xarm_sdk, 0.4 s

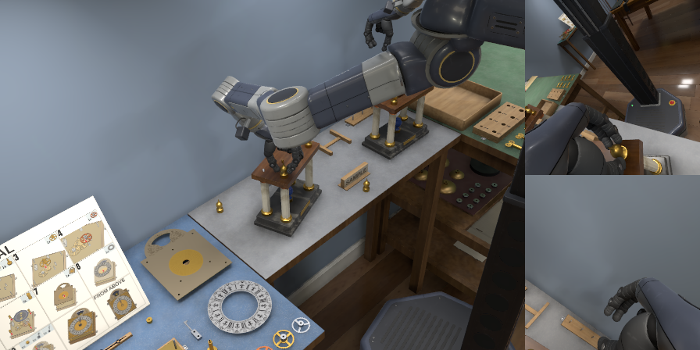R 444 -282 1133, 0 -1 -100, 98 -18 0, 28, tips 15 25 125, 24 68 125, 6 68 125, -10 40 66, -21 39 59. L 424 257 1037, 0 0 -100, 81 59 0, 17, tips 15 -31 124, 24 -62 125, 6 -63 125, -10 -43 56, -22 -42 51. Base. Camera -210 1108 1889, 49 -60 -63, -80 -59 -7
right.set_servo_cartesian([444.1, -281.8, 1133.3, 179.7, 0.3, 79.5])
right.set_gripper_position(244)
right.move_thumb(14.7, 25.4, 124.7)
right.move_index(23.7, 67.9, 125.4)
right.move_middle(6.2, 68.1, 125.2)
right.move_ring(-9.8, 40.2, 65.8)
right.move_little(-21.3, 39.2, 59.2)
left.set_servo_cartesian([424.3, 256.6, 1037.4, 179.8, -0.2, 126.4])
left.set_gripper_position(147)
left.move_thumb(14.9, -31.2, 124.1)
left.move_index(23.8, -62.3, 124.9)
left.move_middle(6.2, -63.2, 125.1)
left.move_ring(-10.1, -43.2, 55.9)
left.move_little(-21.9, -41.9, 50.9)
base.move(0.0, 0.0, 0.0)

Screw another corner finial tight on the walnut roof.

right.set_servo_cartesian([443.8, -281.5, 1133.3, 179.7, 0.3, 79.5])
right.set_gripper_position(245)
right.move_thumb(14.6, 25.5, 124.7)
right.move_index(23.7, 68.0, 125.4)
right.move_middle(5.7, 68.4, 125.1)
right.move_ring(-9.8, 40.2, 66.1)
right.move_little(-21.0, 39.1, 59.2)
left.set_servo_cartesian([423.2, 258.2, 1037.8, 180.1, 0.1, 174.9])
left.set_gripper_position(146)
left.move_thumb(14.9, -31.2, 124.0)
left.move_middle(6.2, -63.3, 125.0)
left.move_ring(-10.3, -43.4, 55.8)
left.move_little(-21.6, -41.9, 50.9)
base.move(0.0, 0.2, 0.0)
